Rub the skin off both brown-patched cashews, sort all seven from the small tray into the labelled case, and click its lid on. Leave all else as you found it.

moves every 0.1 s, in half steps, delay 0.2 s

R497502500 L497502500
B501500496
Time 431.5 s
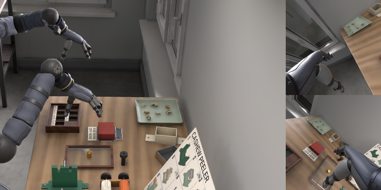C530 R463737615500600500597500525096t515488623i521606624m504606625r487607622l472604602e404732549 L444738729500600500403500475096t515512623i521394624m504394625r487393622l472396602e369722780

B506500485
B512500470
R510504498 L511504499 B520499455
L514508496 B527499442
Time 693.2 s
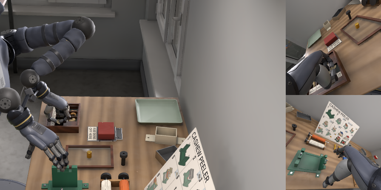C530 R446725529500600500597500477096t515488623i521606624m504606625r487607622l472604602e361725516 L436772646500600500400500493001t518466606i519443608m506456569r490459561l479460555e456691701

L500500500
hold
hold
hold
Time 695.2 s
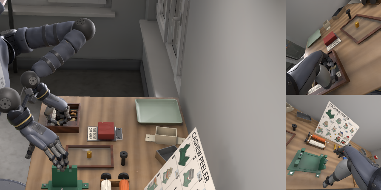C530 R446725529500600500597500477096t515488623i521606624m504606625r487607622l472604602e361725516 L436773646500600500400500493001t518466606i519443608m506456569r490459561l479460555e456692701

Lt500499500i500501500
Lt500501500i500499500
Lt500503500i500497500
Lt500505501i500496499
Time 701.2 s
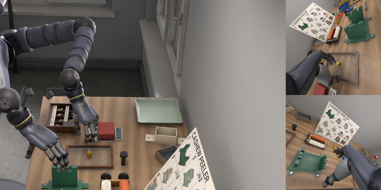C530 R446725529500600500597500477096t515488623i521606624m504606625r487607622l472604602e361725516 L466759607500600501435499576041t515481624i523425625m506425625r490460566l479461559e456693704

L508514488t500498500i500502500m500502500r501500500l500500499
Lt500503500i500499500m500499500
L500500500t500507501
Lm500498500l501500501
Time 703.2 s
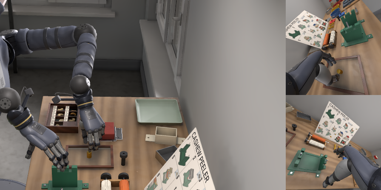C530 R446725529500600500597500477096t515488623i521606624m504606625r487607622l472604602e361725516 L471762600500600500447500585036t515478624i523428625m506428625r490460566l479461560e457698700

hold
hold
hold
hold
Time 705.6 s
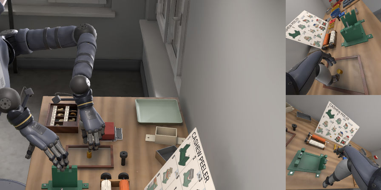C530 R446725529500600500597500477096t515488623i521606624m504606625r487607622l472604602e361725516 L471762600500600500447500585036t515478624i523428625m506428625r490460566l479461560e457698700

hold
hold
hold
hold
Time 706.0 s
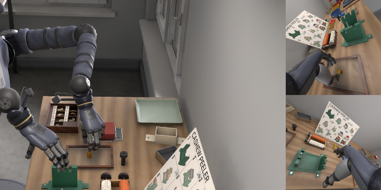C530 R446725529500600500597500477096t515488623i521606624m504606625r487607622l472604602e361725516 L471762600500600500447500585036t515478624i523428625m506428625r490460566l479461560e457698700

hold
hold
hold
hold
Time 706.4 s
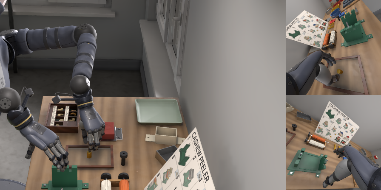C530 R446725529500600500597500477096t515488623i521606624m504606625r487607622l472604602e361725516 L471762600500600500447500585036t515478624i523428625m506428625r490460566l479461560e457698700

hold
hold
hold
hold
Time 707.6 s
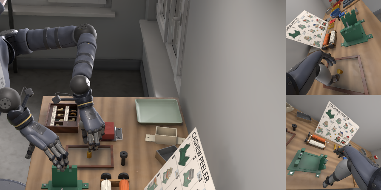C530 R446725529500600500597500477096t515488623i521606624m504606625r487607622l472604602e361725516 L471762600500600500447500585036t515478624i523428625m506428625r490460566l479461560e457698700

hold
hold
hold
hold
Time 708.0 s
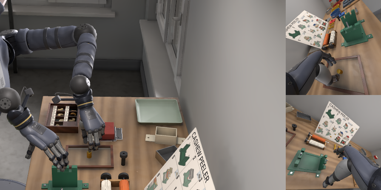C530 R446725529500600500597500477096t515488623i521606624m504606625r487607622l472604602e361725516 L471762600500600500447500585036t515478624i523428625m506428625r490460566l479461560e457698700

hold
hold
hold
hold
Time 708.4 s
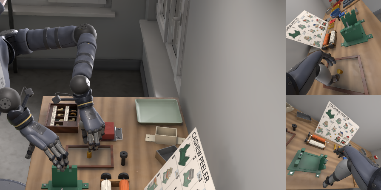C530 R446725529500600500597500477096t515488623i521606624m504606625r487607622l472604602e361725516 L471762600500600500447500585036t515478624i523428625m506428625r490460566l479461560e457698700

hold
hold
hold
hold
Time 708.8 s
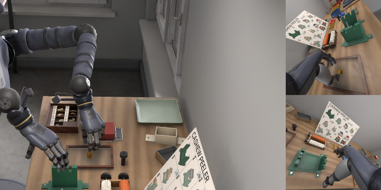C530 R446725529500600500597500477096t515488623i521606624m504606625r487607622l472604602e361725516 L471762600500600500447500585036t515478624i523428625m506428625r490460566l479461560e457698700

hold
hold
hold
hold
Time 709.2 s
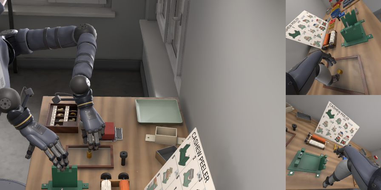C530 R446725529500600500597500477096t515488623i521606624m504606625r487607622l472604602e361725516 L471762600500600500447500585036t515478624i523428625m506428625r490460566l479461560e457698700

hold
hold
hold
hold
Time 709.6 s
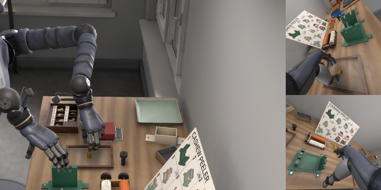C530 R446725529500600500597500477096t515488623i521606624m504606625r487607622l472604602e361725516 L471762600500600500447500585036t515478624i523428625m506428625r490460566l479461560e457698700

hold
hold
hold
hold
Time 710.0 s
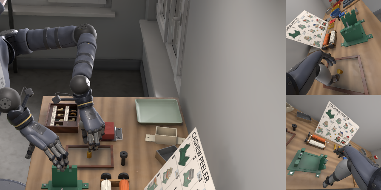C530 R446725529500600500597500477096t515488623i521606624m504606625r487607622l472604602e361725516 L471762600500600500447500585036t515478624i523428625m506428625r490460566l479461560e457698700

hold
hold
hold
hold
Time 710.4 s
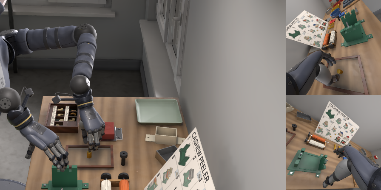C530 R446725529500600500597500477096t515488623i521606624m504606625r487607622l472604602e361725516 L471762600500600500447500585036t515478624i523428625m506428625r490460566l479461560e457698700

hold
hold
hold
hold
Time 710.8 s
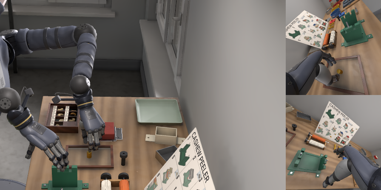C530 R446725529500600500597500477096t515488623i521606624m504606625r487607622l472604602e361725516 L471762600500600500447500585036t515478624i523428625m506428625r490460566l479461560e457698700

hold
hold
hold
hold
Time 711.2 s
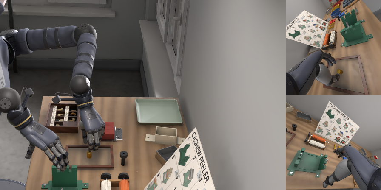C530 R446725529500600500597500477096t515488623i521606624m504606625r487607622l472604602e361725516 L471762600500600500447500585036t515478624i523428625m506428625r490460566l479461560e457698700

hold
hold
hold
hold
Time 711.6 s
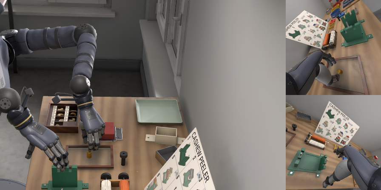C530 R446725529500600500597500477096t515488623i521606624m504606625r487607622l472604602e361725516 L471762600500600500447500585036t515478624i523428625m506428625r490460566l479461560e457698700

hold
hold
hold
hold
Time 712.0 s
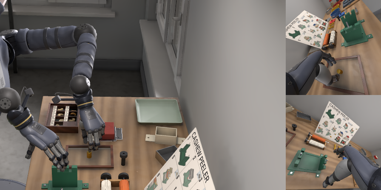C530 R446725529500600500597500477096t515488623i521606624m504606625r487607622l472604602e361725516 L471762600500600500447500585036t515478624i523428625m506428625r490460566l479461560e457698700

hold
hold
hold
hold
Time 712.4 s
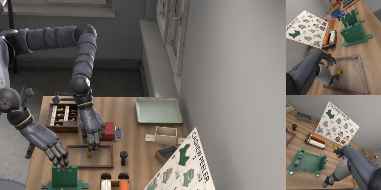C530 R446725529500600500597500477096t515488623i521606624m504606625r487607622l472604602e361725516 L471762600500600500447500585036t515478624i523428625m506428625r490460566l479461560e457698700

hold
hold
hold
hold
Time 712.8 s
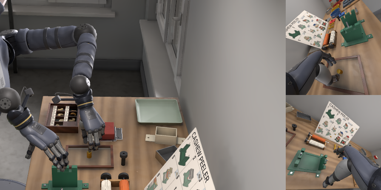C530 R446725529500600500597500477096t515488623i521606624m504606625r487607622l472604602e361725516 L471762600500600500447500585036t515478624i523428625m506428625r490460566l479461560e457698700

hold
hold
hold
hold
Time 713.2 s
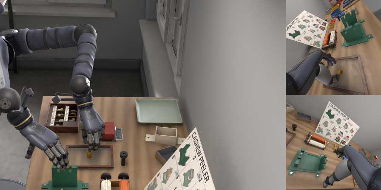C530 R446725529500600500597500477096t515488623i521606624m504606625r487607622l472604602e361725516 L471762600500600500447500585036t515478624i523428625m506428625r490460566l479461560e457698700

hold
hold
hold
hold
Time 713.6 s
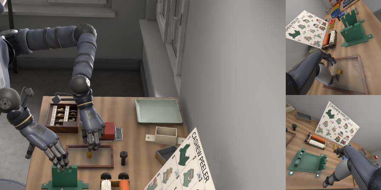C530 R446725529500600500597500477096t515488623i521606624m504606625r487607622l472604602e361725516 L471762600500600500447500585036t515478624i523428625m506428625r490460566l479461560e457698700

hold
hold
hold
hold
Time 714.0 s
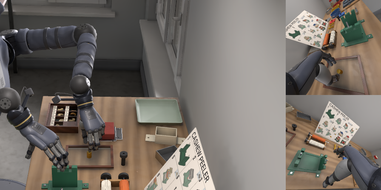C530 R446725529500600500597500477096t515488623i521606624m504606625r487607622l472604602e361725516 L471762600500600500447500585036t515478624i523428625m506428625r490460566l479461560e457698700

hold
hold
hold
hold
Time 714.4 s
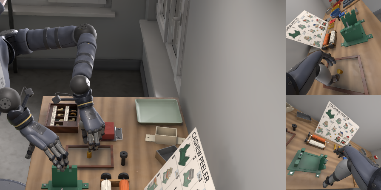C530 R446725529500600500597500477096t515488623i521606624m504606625r487607622l472604602e361725516 L471762600500600500447500585036t515478624i523428625m506428625r490460566l479461560e457698700

hold
hold
hold
hold
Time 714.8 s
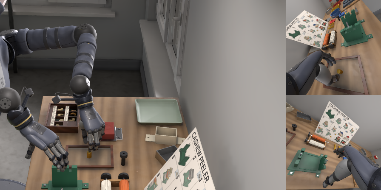C530 R446725529500600500597500477096t515488623i521606624m504606625r487607622l472604602e361725516 L471762600500600500447500585036t515478624i523428625m506428625r490460566l479461560e457698700

hold
hold
hold
hold
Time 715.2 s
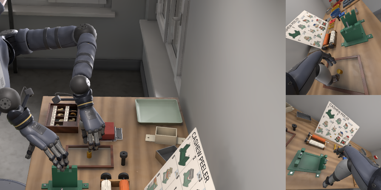C530 R446725529500600500597500477096t515488623i521606624m504606625r487607622l472604602e361725516 L471762600500600500447500585036t515478624i523428625m506428625r490460566l479461560e457698700

hold
hold
hold
hold
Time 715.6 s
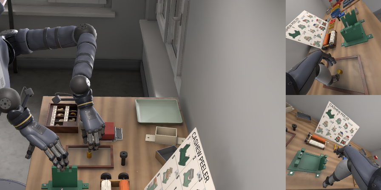C530 R446725529500600500597500477096t515488623i521606624m504606625r487607622l472604602e361725516 L471762600500600500447500585036t515478624i523428625m506428625r490460566l479461560e457698700

hold
hold
hold
hold
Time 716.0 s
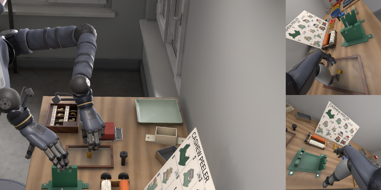C530 R446725529500600500597500477096t515488623i521606624m504606625r487607622l472604602e361725516 L471762600500600500447500585036t515478624i523428625m506428625r490460566l479461560e457698700

hold
hold
hold
hold
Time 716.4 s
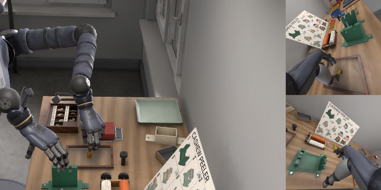C530 R446725529500600500597500477096t515488623i521606624m504606625r487607622l472604602e361725516 L471762600500600500447500585036t515478624i523428625m506428625r490460566l479461560e457698700

hold
hold
hold
hold
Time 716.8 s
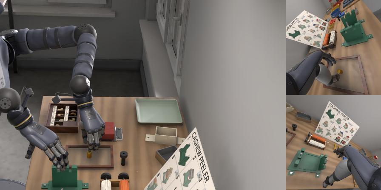C530 R446725529500600500597500477096t515488623i521606624m504606625r487607622l472604602e361725516 L471762600500600500447500585036t515478624i523428625m506428625r490460566l479461560e457698700

hold
hold
hold
hold
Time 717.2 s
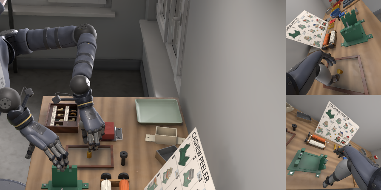C530 R446725529500600500597500477096t515488623i521606624m504606625r487607622l472604602e361725516 L471762600500600500447500585036t515478624i523428625m506428625r490460566l479461560e457698700

hold
hold
hold
hold
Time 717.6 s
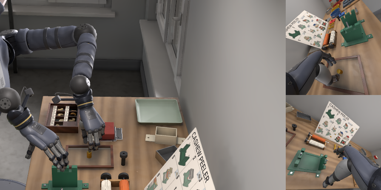C530 R446725529500600500597500477096t515488623i521606624m504606625r487607622l472604602e361725516 L471762600500600500447500585036t515478624i523428625m506428625r490460566l479461560e457698700

hold
hold
hold
hold
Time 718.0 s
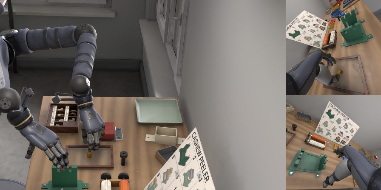C530 R446725529500600500597500477096t515488623i521606624m504606625r487607622l472604602e361725516 L471762600500600500447500585036t515478624i523428625m506428625r490460566l479461560e457698700

hold
hold
hold
hold
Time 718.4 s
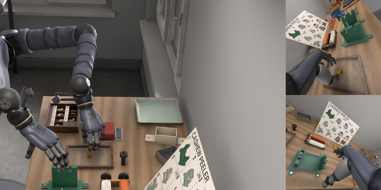C530 R446725529500600500597500477096t515488623i521606624m504606625r487607622l472604602e361725516 L471762600500600500447500585036t515478624i523428625m506428625r490460566l479461560e457698700

hold
hold
hold
hold
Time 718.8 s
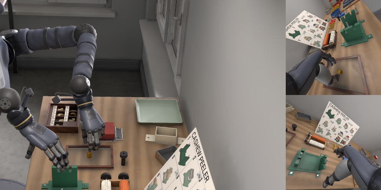C530 R446725529500600500597500477096t515488623i521606624m504606625r487607622l472604602e361725516 L471762600500600500447500585036t515478624i523428625m506428625r490460566l479461560e457698700

hold
hold
hold
hold
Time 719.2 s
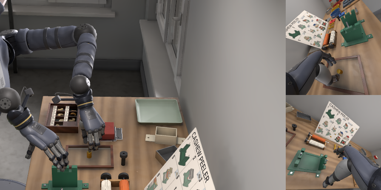C530 R446725529500600500597500477096t515488623i521606624m504606625r487607622l472604602e361725516 L471762600500600500447500585036t515478624i523428625m506428625r490460566l479461560e457698700

hold
hold
hold
hold
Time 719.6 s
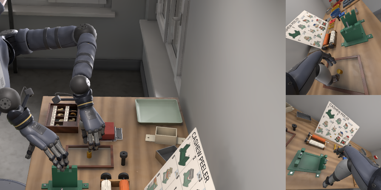C530 R446725529500600500597500477096t515488623i521606624m504606625r487607622l472604602e361725516 L471762600500600500447500585036t515478624i523428625m506428625r490460566l479461560e457698700

hold
hold
hold
hold
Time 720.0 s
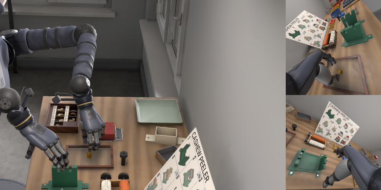C530 R446725529500600500597500477096t515488623i521606624m504606625r487607622l472604602e361725516 L471762600500600500447500585036t515478624i523428625m506428625r490460566l479461560e457698700

hold
hold
hold
hold
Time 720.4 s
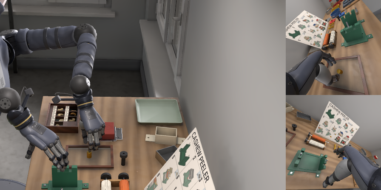C530 R446725529500600500597500477096t515488623i521606624m504606625r487607622l472604602e361725516 L471762600500600500447500585036t515478624i523428625m506428625r490460566l479461560e457698700

hold
hold
hold
hold
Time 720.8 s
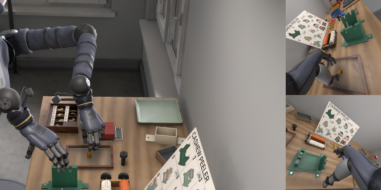C530 R446725529500600500597500477096t515488623i521606624m504606625r487607622l472604602e361725516 L471762600500600500447500585036t515478624i523428625m506428625r490460566l479461560e457698700

hold
hold
hold
hold
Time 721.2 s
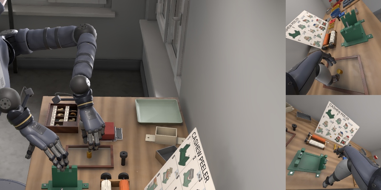C530 R446725529500600500597500477096t515488623i521606624m504606625r487607622l472604602e361725516 L471762600500600500447500585036t515478624i523428625m506428625r490460566l479461560e457698700

hold
hold
hold
hold
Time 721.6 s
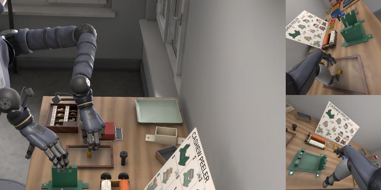C530 R446725529500600500597500477096t515488623i521606624m504606625r487607622l472604602e361725516 L471762600500600500447500585036t515478624i523428625m506428625r490460566l479461560e457698700

hold
hold
hold
hold
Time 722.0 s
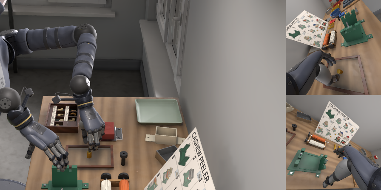C530 R446725529500600500597500477096t515488623i521606624m504606625r487607622l472604602e361725516 L471762600500600500447500585036t515478624i523428625m506428625r490460566l479461560e457698700

hold
hold
hold
hold
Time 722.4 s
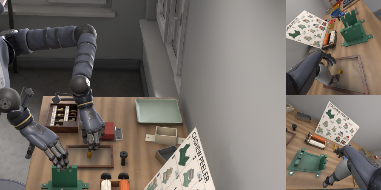C530 R446725529500600500597500477096t515488623i521606624m504606625r487607622l472604602e361725516 L471762600500600500447500585036t515478624i523428625m506428625r490460566l479461560e457698700

hold
hold
hold
hold
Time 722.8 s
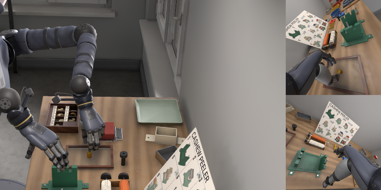C530 R446725529500600500597500477096t515488623i521606624m504606625r487607622l472604602e361725516 L471762600500600500447500585036t515478624i523428625m506428625r490460566l479461560e457698700

hold
hold
hold
hold
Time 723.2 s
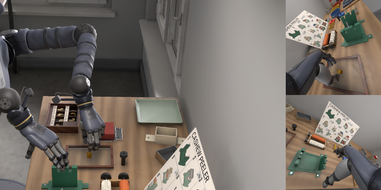C530 R446725529500600500597500477096t515488623i521606624m504606625r487607622l472604602e361725516 L471762600500600500447500585036t515478624i523428625m506428625r490460566l479461560e457698700

hold
hold
hold
hold
